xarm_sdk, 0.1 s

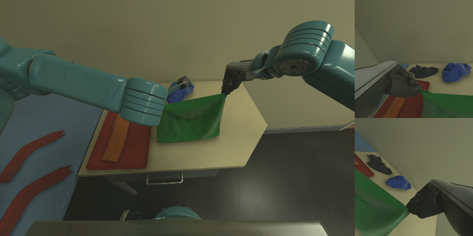R 493 -168 1067, 5 11 -99, 98 20 7, 0, tips 13 45 123, 22 49 125, 3 47 126. L 451 76 1047, 36 -22 -90, -69 -71 -10, 0, tips 14 -46 124, 23 -51 126, 4 -44 123. Base. Head 0 52. Camera 142 0 1361, 62 0 -78, 0 -100 0
right.set_servo_cartesian([493.1, -167.9, 1067.3, 175.9, -5.3, 102.2])
right.set_gripper_position(0)
right.move_thumb(13.1, 45.5, 123.2)
right.move_index(21.9, 49.2, 125.3)
right.move_middle(2.8, 47.5, 125.7)
left.set_servo_cartesian([451.2, 76.2, 1047.1, -173.4, -24.5, -46.9])
left.set_gripper_position(0)
left.move_thumb(14.3, -46.3, 124.1)
left.move_index(23.1, -50.6, 125.8)
left.move_middle(4.3, -44.1, 122.9)
base.move(0.0, 0.0, 0.0)
head.move(0.0, 51.5)

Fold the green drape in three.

right.set_servo_cartesian([508.2, -165.9, 1056.3, 175.8, -5.3, 102.2])
right.move_thumb(18.5, 68.3, 112.5)
right.move_index(18.5, 30.8, 116.7)
right.move_middle(4.7, 37.7, 120.5)
left.set_servo_cartesian([466.2, 79.2, 1036.1, -173.4, -24.4, -46.9])
left.move_thumb(18.0, -70.8, 112.5)
left.move_index(18.4, -30.6, 116.7)
left.move_middle(4.9, -39.5, 120.3)
base.move(0.1, -0.1, 0.0)
